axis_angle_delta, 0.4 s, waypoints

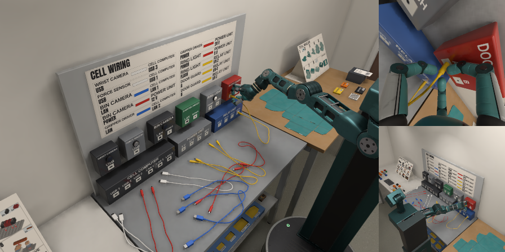R -84 -723 171, -1 -79 -61, -87 -29 39, 23, tips 0 -19 136, 17 10 136, -17 10 137. Base. Camera 1056 7 976, -58 -55 -61, -69 72 1

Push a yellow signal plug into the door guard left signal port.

position: 0.0 0.5 0.7; rotation: 0.99 -0.11 0.00 2.8; gripper: 2.3; thumb: 0.0 0.0 0.0; index: 0.0 0.0 0.0; middle: 0.0 0.0 0.0
base: 0.0 0.0 0.0
